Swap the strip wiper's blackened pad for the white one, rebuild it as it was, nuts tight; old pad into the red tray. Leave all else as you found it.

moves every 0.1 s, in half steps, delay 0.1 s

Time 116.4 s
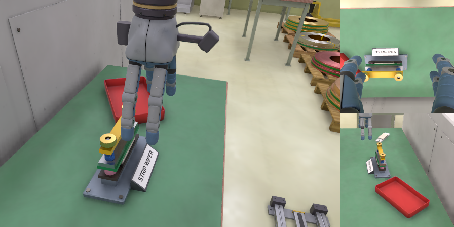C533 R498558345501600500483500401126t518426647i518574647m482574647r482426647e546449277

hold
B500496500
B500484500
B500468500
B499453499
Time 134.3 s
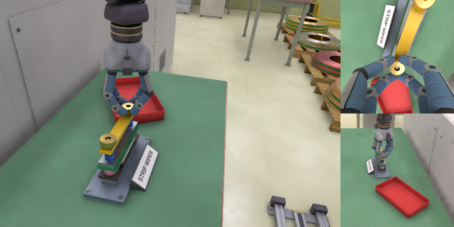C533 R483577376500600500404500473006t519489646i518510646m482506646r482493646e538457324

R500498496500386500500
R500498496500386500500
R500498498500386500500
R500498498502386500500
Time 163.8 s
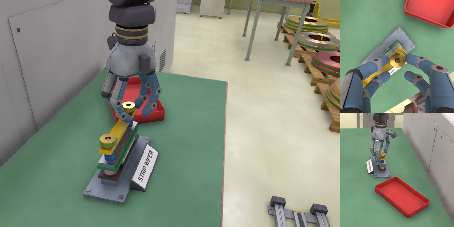C533 R486576372500600500577500563029t518478647i518523647m482522646r482478647e540455321

Rt500505498i500491497m500493498r500508497
Rt500509496i500485494m500487495r500513495
Rt500510496i500483494m500487495r500513495
Rt500512496i500482494m500489496r500511496
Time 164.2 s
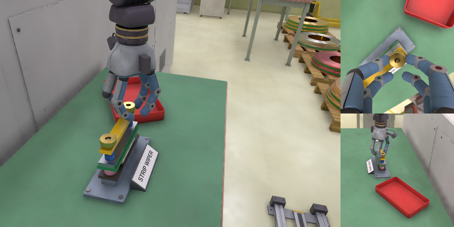C533 R486576372500600500577500563024t518481646i518521646m482512643r482489643e540455321

R500498502500490500500r500506498
R502498502500478500500
R505500505500458500500r500503499
R505500507500440500500t500510497i500483495m500498500r500502500
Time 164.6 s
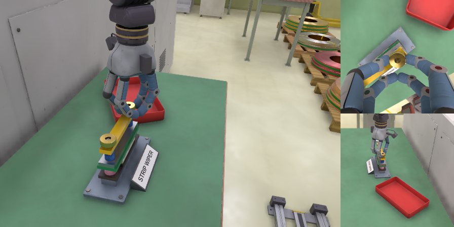C533 R486576372500600500571500571024t519481646i518521647m482507642r482494642e540455321

R505500511502414500500t499509497i500485495m500499500r500501500
R508500513502394500500t499509497i500486495m500500501r500499500
R504498518500384502500t499507498i500488496m500502501r500498501
R500498518500382500500t500506498i500490497m500503501r500497501
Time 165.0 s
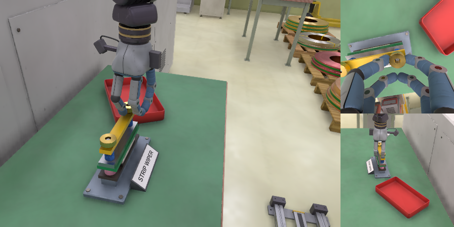C533 R488576375500600500516500599024t519481646i518521647m482507643r482493643e540455323

R500500516502382500500i500491497m500504501r500496501
R494500515502382500500t499505498i500492498m500504501r500496501
R489500513500382500500
R487500514500382500500t499507498i501490497m500499500r500501500
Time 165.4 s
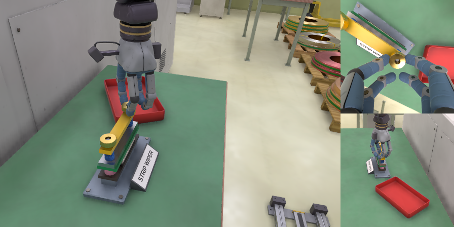C533 R487576378500600500439500579025t519480647i518521647m482511644r482489644e539456324

R485500510500382500500t500510496i501486495m500495498r500505498
R483500508502382500500i501485495m500494498r500506498
R482500504502382500500t500512496i501485495m500494498r500506498
R482500500502382502500t499510496i501486495m500498499r500503499
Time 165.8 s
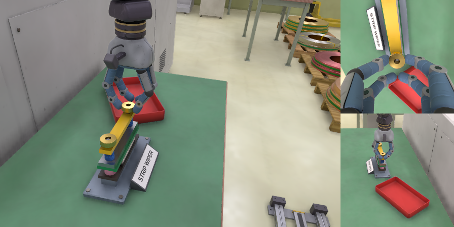C533 R484576380500600500400500509023t520480646i518520646m482507643r482493642e537458325

R482500498500382502500t499510497i501488496r500501500
R483500494500382500500t498509497i501489496m500501500r500499500
R485498490502382500500i501490497
R486498487502382502500t499509497i501490497m500501500r500498500
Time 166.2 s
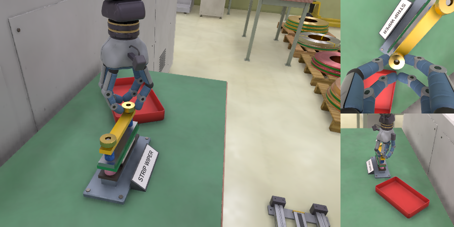C533 R480576379500600500425500433024t519480646i518520646m482508642r482493643e535458325

R490500483500382502500t499508498i501490498m500502501r500498501
R492500485500382502500t499509497i501489497m500500501r500500501
R498500482502382500500t499510497i501489496m500499500r500501500
R500500482502386500500t499510497i501489497m500499500
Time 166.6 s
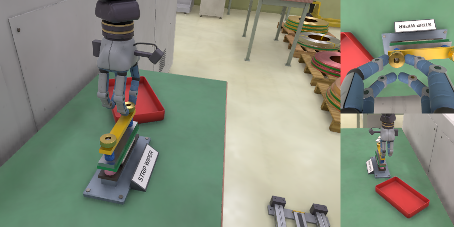C533 R479576376500600500498500400025t519479647i518520647m482509643r482491643e535458324

R502500484500404500500t499508497i502490497m500501500r500499500
R505500489500428500500t499507498i502492498m500503501r500497501
R505500493500460500500i502493498m500504501r500496501
R502500498t500506498i502493498
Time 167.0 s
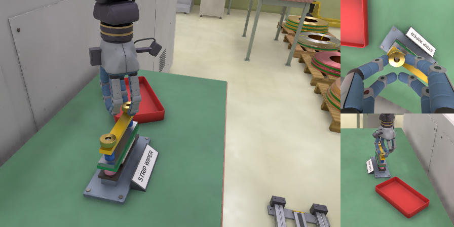C533 R479576373500600500556500417025t518479647i518520647m482510643r482490643e536457322

Ri502494498r500498501
R500500500500500500500t500508497i502492497m500499500r500501500
Rt500509497i502490497m500497499r500503499
Rt500507498i501492497
R500500500500506500500t500502499i500497499m500500499r500500499
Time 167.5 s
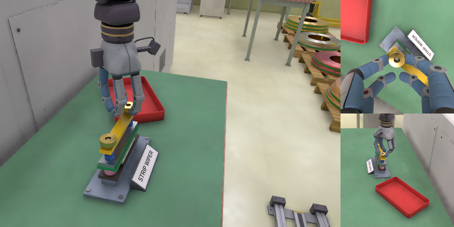C533 R480576373500600500558500419024t519480647i518520647m482510643r482490643e536457322

R498500500500514500500t500499500i500501500m500502501r500497501
R498500504500528500500m500503501
R497500506500544500500t500499500i500501500m500503501r500497501
R497500510500572500500t500499500i500501500m500503500r500497500
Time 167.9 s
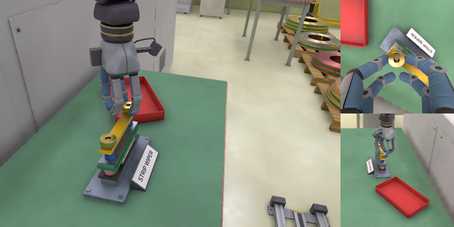C533 R479576374500600500542500409028t519478647i518522647m482512644r482488644e536457323

R498500514498596500500t500497500i500503500m500504500r500496500
R500500516498608500500t500494500i500507500m500511501r500489501
R502500518498612500500t500494500i500506500m500512502r500488502
R506500515500612500500t500497500m500511502r500489502
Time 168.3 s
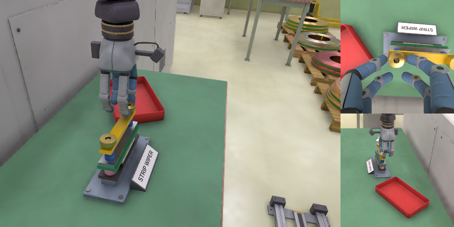C533 R479576377500600500472500404039t519472647i518527647m482520645r482479645e535458324

R508500515500612500500m500507502
R512500513500612500500m500504501r500496501
R513502511498612500500
R515500506498610500500
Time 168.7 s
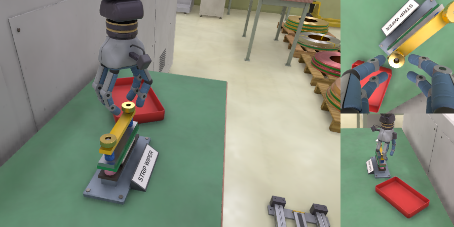C533 R481576380499600500412500452041t519471647i518528647m482527647r482473646e536458326

R517500504498610498500m500501500
R518500502498612498500
R518502498500612500500
R515500494500612500500
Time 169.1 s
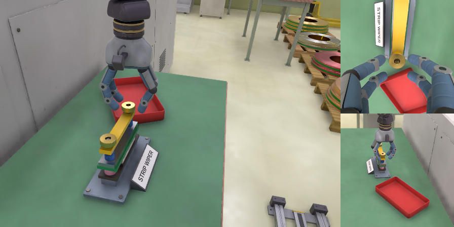C533 R485576380500600500404500527041t519471647i518528647m482528647r482472647e538457325

R513500492500612500500
R511500491498612500500
R511500487498610500500
R508500483498610500500
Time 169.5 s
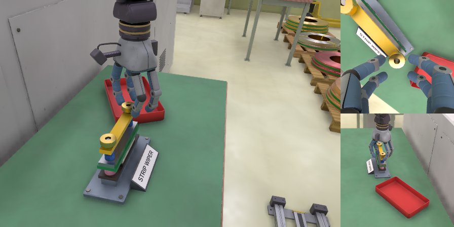C533 R487576378500600500451500587041t519471647i518528647m482528647r482472647e540456324

R504500483500612498500
R500500484500612498500
R498500484498612500500
R496500482498612500500
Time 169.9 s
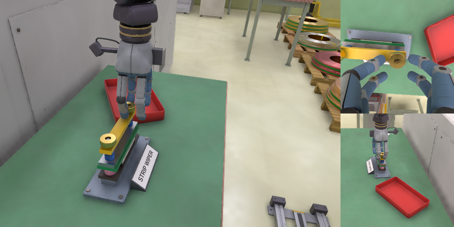C533 R488576375500600500527500596041t519471647i518528647m482528647r482472647e540455322

R492500485500604500500
R493500491500568500500
R498500498500528500500
hold
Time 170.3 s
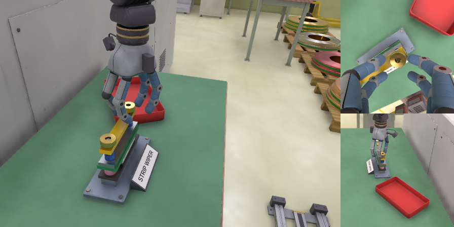C533 R487576373500600500570500572041t519471647i518528647m482528647r482472647e540455321

R500500500
Rt500503500i500498500m500498500r500502500
Rt500506500i500495500m500495500r500505500
hold
Rt500506500i500495500m500495500r500505500
Rt500506500i500495500m500495500r500505500
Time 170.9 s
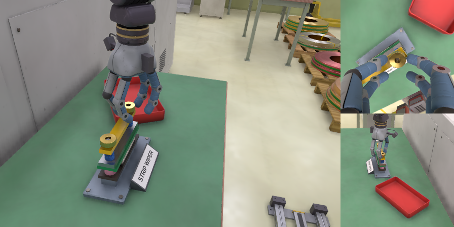C533 R487576373500600500569500572031t519477647i518524647m482524647r482476647e540455321

Ri500495500m500495500r500505500
Rt500503499i500496499m500497499r500503499
Rt500507497i500489496m500492497r500508497
R500500500500498500500t500511495i500483494m500487495r500513495
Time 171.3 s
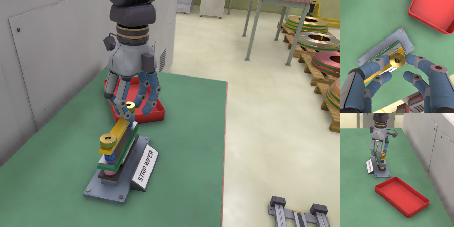C533 R486576373500600500569500572026t519480647i518522647m482519646r482481646e540455321

R500500502500490500500
R502500504500478500500i500484494m500492497r500508497
R505500505500460500500
R505500507500440500500m500499500r500501500
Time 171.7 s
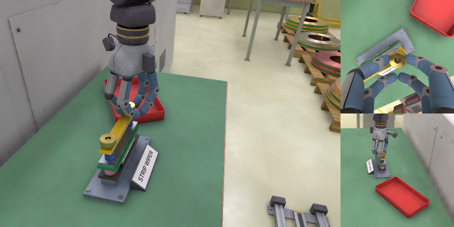C533 R487576373500600500562500579025t519480646i518521646m482507642r482493642e540455321

R505498511500414500500i500485495
R504498516502396502500
R502498516502388502500
R500500516502386500500t499509497i500486495m500501500r500499500
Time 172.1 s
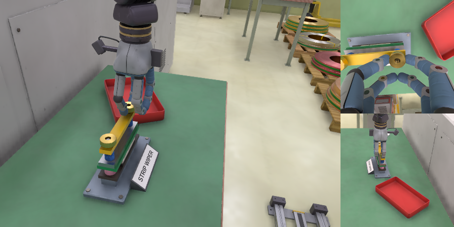C533 R487576376499600500505500600024t520481646i518521646m482507642r482493642e540455323

R498500516500386500500
R492500515500386500500i500487496
R491500513502384500500
R489500511502384500500t499510497i501487496m500499500r500501500
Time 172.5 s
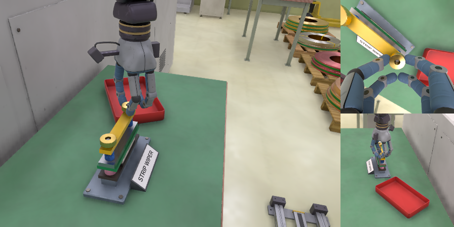C533 R486576379500600500433500574024t519481646i518521646m482508642r482492642e539456325

R485500508502384500500t499510496i501485495
R483500508502386500500i501486495
R482500502500386500500t499508497i501489496m500502501r500498501
R482500500500386500500t499506498i501492497m500505501r500495501
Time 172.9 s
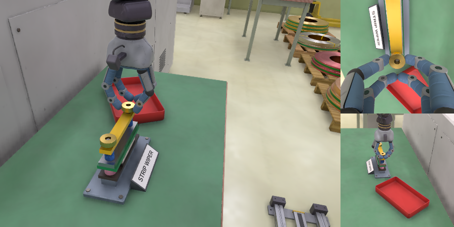C533 R483576380500600500400500503023t520480646i518520646m482508642r482492642e537458325

R482500500502384502500t499508498i501491498m500503501r500497501
R483500494502384502500t499510496i501488496m500499499r500501499
R485498490502386502500t499512495i501486495m500495498r500505498
R488500485500386500500t499510496i501488496m500498499r500502499
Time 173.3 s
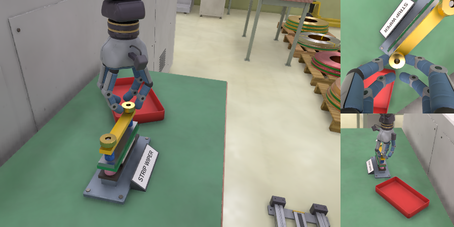C533 R480576379500600500428500430024t519480646i518520646m482510643r482490643e536458325

R490500485502386500500i501487496m500499500r500501500
R492500485502386500500t499511496i501486495m500499499r500501499
R500498482500386500500t499512496i502486495
R500500482500388500500t499512496i502486495
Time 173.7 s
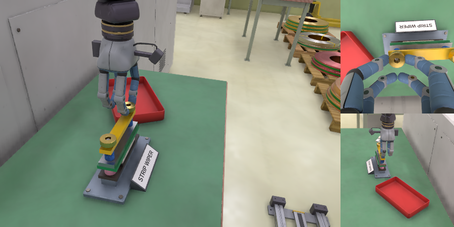C533 R479576376500600500499500400024t519480646i518520646m482508642r482492642e535458324

R502500484500406500500i502486495m500499500r500501500
R505500489500430500500i502486495
R501500494500460502500i502486495
Ri502486495
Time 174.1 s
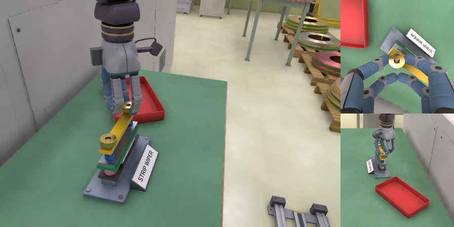C533 R480576373500600500555500417024t519480646i518520646m482507642r482493642e536457322

Ri502486495
Ri502486496
Rt499509497i501490497
R500500500500506500500t500503499i500496499
R498500500500514500500t500499500i500501500m500501500r500499500
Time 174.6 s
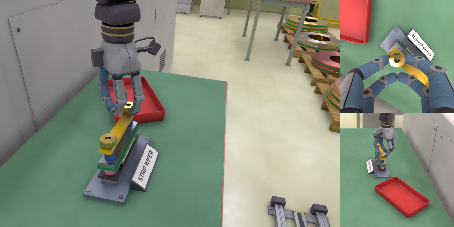C533 R480576373500600500558500418024t519480646i518520646m482507642r482493642e536457322

R498500502500528500500
R497500506500544500500i500501500m500502500r500498500
R497500510498574500500t500499500i500501500
R498500514498598500500t500498500i500503500m500504501r500496501
